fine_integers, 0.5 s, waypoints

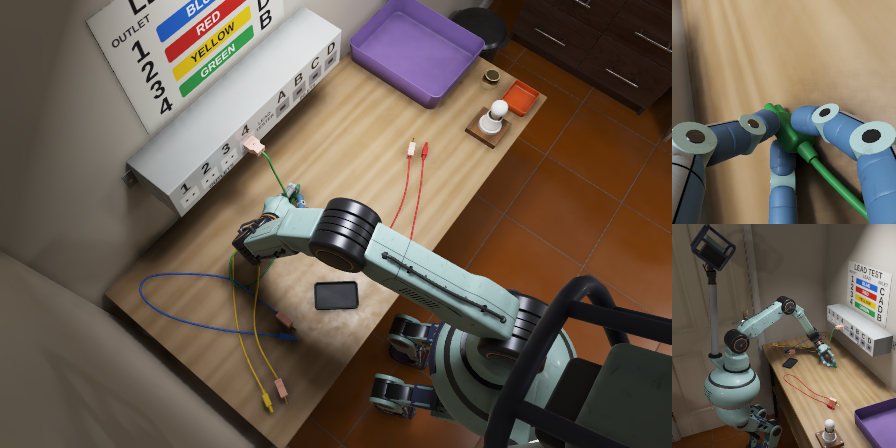R 514 -252 804, -5 -85 -53, 4 53 -85, 12, tips 0 -12 147, 13 7 147, -13 7 147. Base. Camera 267 280 1978, 9 -38 -92, -94 -33 4
51420,-25244,80370,-859,-27250,15083,1197,0,-1217,14651,1321,653,14738,-1344,678,14710,0,0,0

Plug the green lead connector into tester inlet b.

51419,-25256,80348,-859,-27245,15132,2516,0,1462,12925,-2165,-1181,11909,2032,-1138,11903,-3,2,1
